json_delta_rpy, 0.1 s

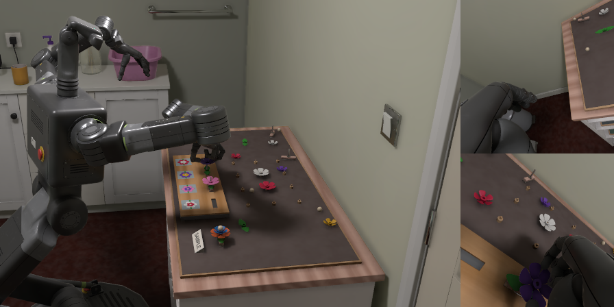R 451 -147 74, 0 -1 -100, 92 -40 0, 28, tips 16 17 107, 16 77 107, 6 44 70, -9 40 62, -21 40 56. L 401 338 264, 0 0 -100, -100 0 0, 96, tips 15 12 123, 21 -106 124, 4 -106 125, -13 -107 122, -28 -104 102. Base. Camera -379 -1551 893, 50 75 -43, 84 -54 2

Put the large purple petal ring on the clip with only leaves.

{"right": {"position": {"x": 0.0, "y": 0.0, "z": -2.2}, "rotation": {"roll": 0.1, "pitch": -0.1, "yaw": 0.0}, "grip": 0.25}}
